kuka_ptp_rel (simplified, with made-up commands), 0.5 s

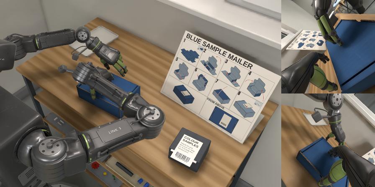R joints 81 25 -81 119 46 -87 72, 462 -12 94, 5 1 -100, 95 31 5, 90, tips 15 -6 124, 21 100 125, 4 96 126, -12 101 122, -28 100 105. L joints 75 28 -73 73 100 -52 -59, 615 27 60, 30 -13 -94, -3 99 -15, 80, tips 15 1 125, 24 -94 125, 6 -94 125, -10 -41 66, -22 -39 59. Torso joints 332. Base. Camera -131 -680 999, 54 41 -73, 60 -80 0

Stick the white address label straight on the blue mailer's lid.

R: PTP_REL {A1 3.09, A2 0.06, A3 3.06, A4 -0.62, A5 4.54, A6 -1.86, A7 -1.80}
R: GRIP(91.2)
R: SET_middle({middle_x 0.1, middle_y 4.6, middle_z -1.1})
L: GRIP(79.9)
